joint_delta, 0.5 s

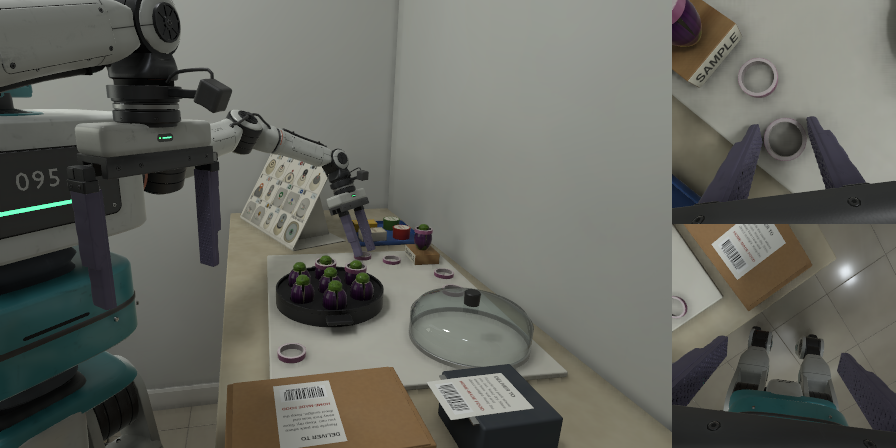R joints 109 5 -74 101 -67 102 -79, 302 41 257, 0 0 -100, 0 -100 0, 128. L joints 70 111 -104 50 144 -65 99, 168 798 38, 42 -4 -91, -8 -100 0, 53. Torso joints 372. Base. Camera 707 -259 455, -49 82 -28, 85 52 2

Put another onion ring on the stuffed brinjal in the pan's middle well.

L513494477493511507491492 B500500500
